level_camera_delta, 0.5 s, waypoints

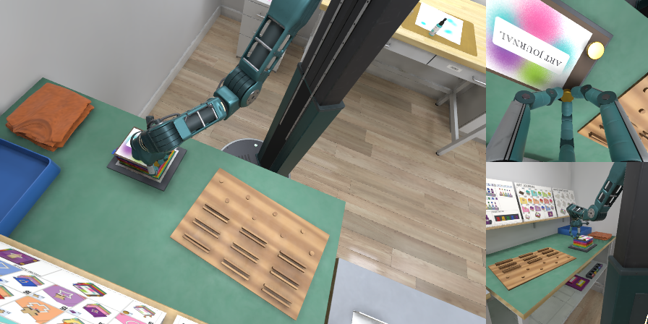R -171 766 348, 0 100 0, 92 0 -40, 15, tips 0 -16 151, 14 8 151, -13 7 151. Base. Camera 863, 14 89 44, 99 -15 0

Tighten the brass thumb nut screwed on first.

R501499500500512500496t500523486i471480477m527485480 B500500500
